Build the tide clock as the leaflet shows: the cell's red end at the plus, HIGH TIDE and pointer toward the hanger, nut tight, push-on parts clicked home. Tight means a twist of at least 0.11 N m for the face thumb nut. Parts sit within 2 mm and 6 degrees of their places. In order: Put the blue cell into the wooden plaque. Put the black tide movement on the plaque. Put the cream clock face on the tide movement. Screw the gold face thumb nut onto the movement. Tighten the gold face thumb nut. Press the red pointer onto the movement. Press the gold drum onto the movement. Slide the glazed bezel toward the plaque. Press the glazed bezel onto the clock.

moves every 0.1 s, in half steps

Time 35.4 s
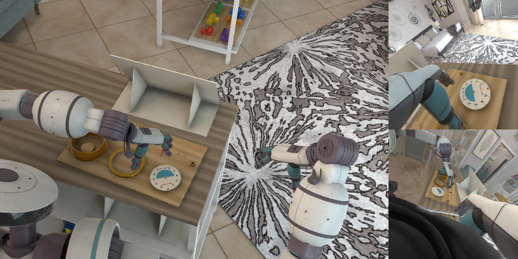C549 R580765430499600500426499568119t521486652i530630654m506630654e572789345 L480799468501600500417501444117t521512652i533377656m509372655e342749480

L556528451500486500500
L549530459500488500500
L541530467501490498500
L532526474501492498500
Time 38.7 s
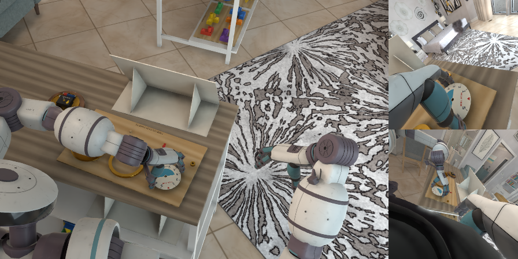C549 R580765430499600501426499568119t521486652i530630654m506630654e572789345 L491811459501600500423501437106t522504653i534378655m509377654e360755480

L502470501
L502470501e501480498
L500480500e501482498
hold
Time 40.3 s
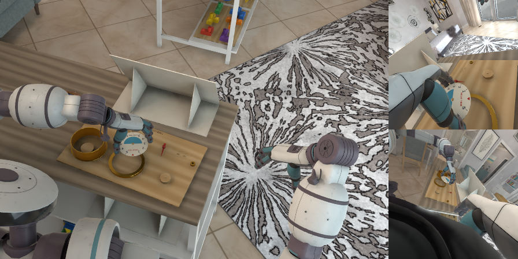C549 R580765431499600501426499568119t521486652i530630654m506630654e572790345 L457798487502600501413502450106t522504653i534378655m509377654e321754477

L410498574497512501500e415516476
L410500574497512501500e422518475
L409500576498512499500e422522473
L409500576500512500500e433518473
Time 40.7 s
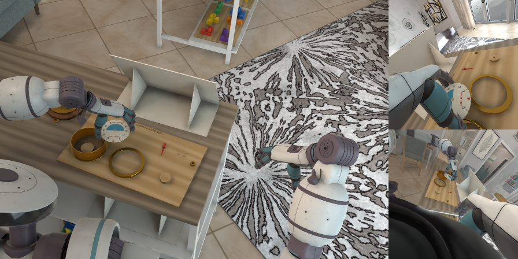C549 R580765430499600501426499568119t521486652i530630654m506630654e572790345 L439798501502600499409502458106t522504653i534378655m509377654e304757472

L409500576500512500500
L410496574500512500500
L408502573500512500500
L409500576500512500500e459516479
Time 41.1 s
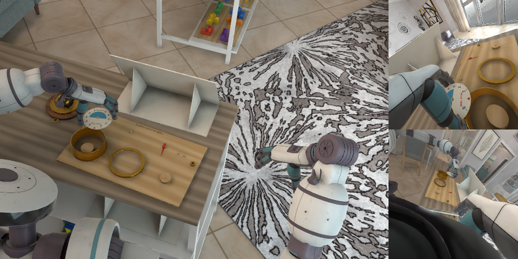C549 R580765430499600501426499568119t521486652i530630654m506630654e572789345 L420798516503600500406502467106t522504653i534378655m509377654e292762466

L409500576499512502500e466512482
L410500574499512502500e474510485
L410500574499512502500e479512487
L413502573500512500500e488512493
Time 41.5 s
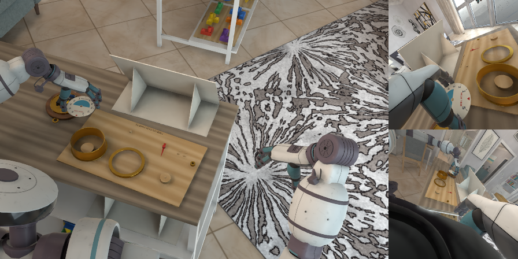C549 R580765430499600501426499568119t521486652i530630654m506630654e572789345 L404798529502600499403502474106t522504653i534378655m509377654e286765463

L419506569500510500500e490512494
L425514563499510502500
L435518554499508502500
L445520545499508502500
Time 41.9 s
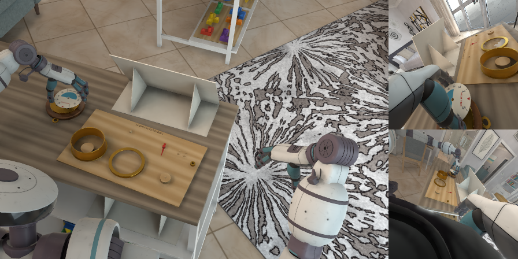C549 R580765430499600501426499568119t521486652i530630654m506630654e572790345 L387801543503600498402502482106t522504653i534378655m509377654e285768462

L455522536
L465520529502504501500
L480512518502502501500
hold
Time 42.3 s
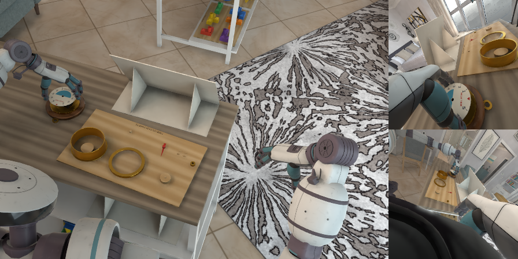C549 R580765431499600501426499568119t521486652i530630654m506630654e572790345 L381804548502600498401502484106t522504653i534378655m509377654e285771462

hold
Lt499493501i499502500
hold
L500504500
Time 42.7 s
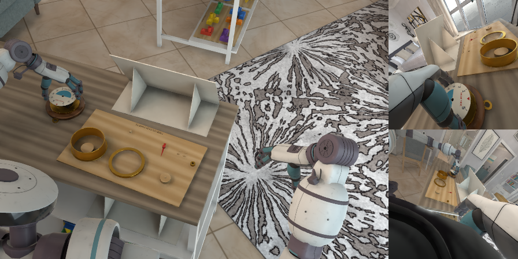C549 R580765430499600501426499568119t521486652i530630654m506630654e572790345 L381804548502600499401502484106t521504653i533378655m509377654e286771462

L500512500e498500499
L500514500e498500499
L500508500
L500502500
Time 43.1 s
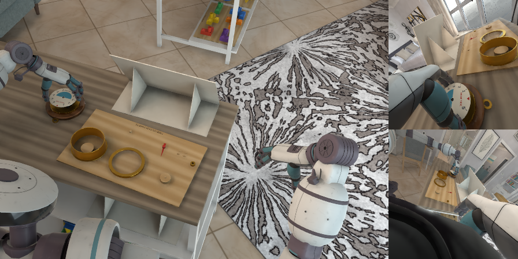C549 R580765430499600501426499568119t521486652i530630654m506630654e572790345 L381807548502600499401502484106t521504653i533378655m509377654e285771462

hold
hold
L500506500
L500512500503500499500
L500516500
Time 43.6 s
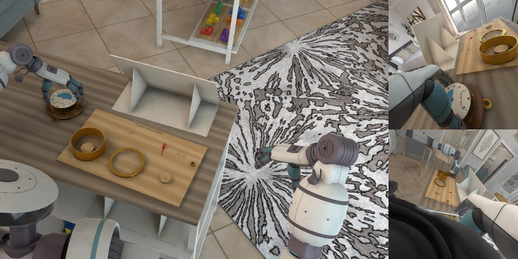C549 R580765430499600501426499568119t521486652i530630654m506630654e572790345 L381808548502600499401502484106t521504653i533378655m509377654e285771462

L498514499502500501500
L500514500502500501500
L500512500
L500510500502500501500
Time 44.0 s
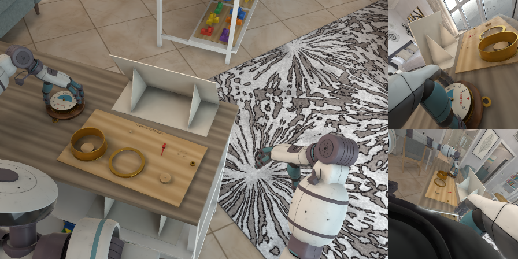C549 R580765430499600501426499568119t521486652i530630654m506630654e572790345 L381811548502600501401502484106t521504653i533378654m509377654e284773462

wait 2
L500500500
hold
Lt500497501i500501501m500502501
Lt500499500i500500501m500501500
Lt500501500i500499500m500499500
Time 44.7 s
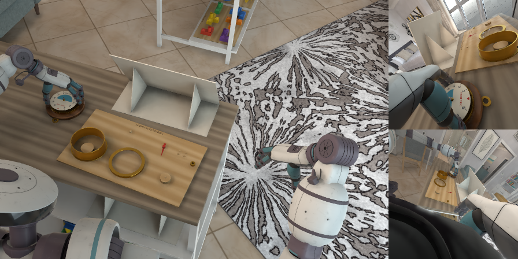C549 R580765430499600501426499568119t521486652i530630654m506630654e572790345 L381811548502600501401502484108t521505653i533377655m509376654e284773461

hold
Lt500501500i500499499m500499500
Lt500501500i500498500m500498500
Lt500505500m500495500
Lt500507499i500498500m500495500
Li500497499
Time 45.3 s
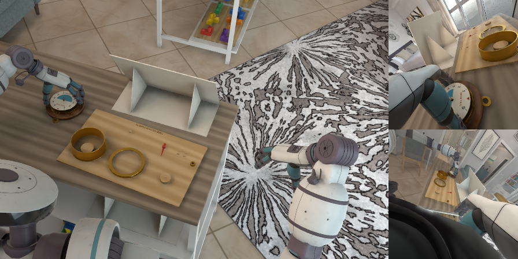C549 R580765430499600501426499568119t521486652i530630654m506630654e572790345 L381811548501600501401502484118t521511653i533374655m509371654e284773461

Lm500499500
hold
Li500499500
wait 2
L500494500
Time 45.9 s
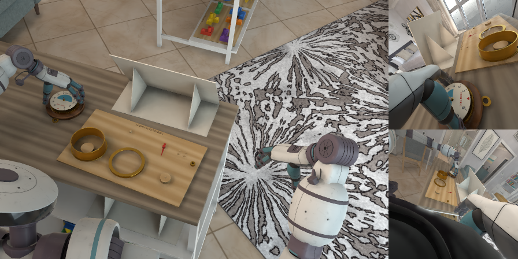C549 R580765430499600501426499568119t521486652i530630654m506630654e572790345 L381811548501600501401502484119t521513652i534371654m509370654e284773461

L500488500
L500478500
L500474500
L500476500
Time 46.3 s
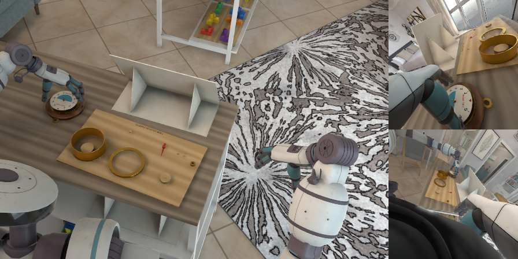C549 R580765430499600501426499568119t521486652i530630654m506630654e572790345 L381807548502600501401502484119t521513652i534371654m509370654e285772462

hold
hold
hold
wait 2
Li498500500m499509500
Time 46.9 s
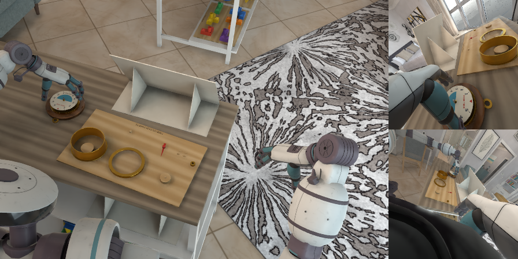C549 R580765430499600501426499568119t521486652i530630654m506630654e572790345 L381806548501600501401502484119t521513652i533371654m509370654e285771462

Li494500500m498540493
Li491499499m498567467
Li492500499m500561445
Lt501501500i494500499m501534452
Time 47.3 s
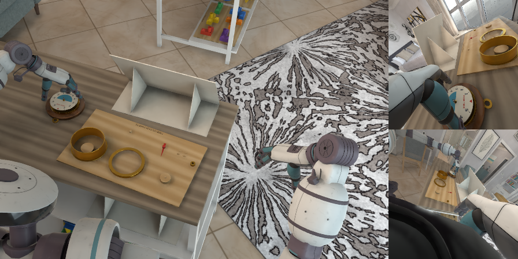C549 R580765430499600501426499568119t521486652i530630654m506630654e572790345 L381806548501600501401502484087t521513652i524371653m507441612e285771462

Lm501510474
Lm501503491
Lm500501494
hold
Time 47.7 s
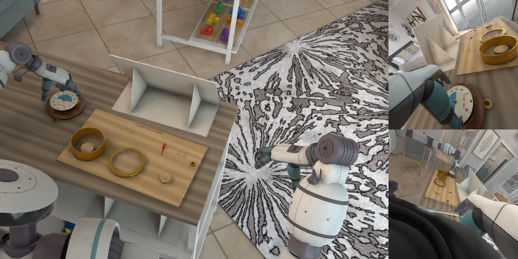C549 R580765430499600501426499568119t521486652i530630654m506630654e572790345 L381806548501600501401502484085t522514652i522371653m508446596e285771462

hold
Lm500500499
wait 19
L516492493500498500500t499498501i499509502e500490500
L533484483500494500500t499495501i499513502e500484500
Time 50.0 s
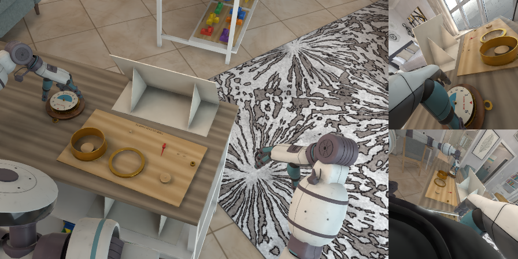C549 R580765431499600500426499568119t521486652i530630654m506630654e572790345 L382805547502600501401502483083t521513652i521375654m508446593e285771462

L560474468500490500500t500491502i500514502e507480505
L582472457500486500500t500489501i500512500e510478506
L602476446501482498500t500488501i500511500e517480511
L612484442501480498500i500511497e523480513
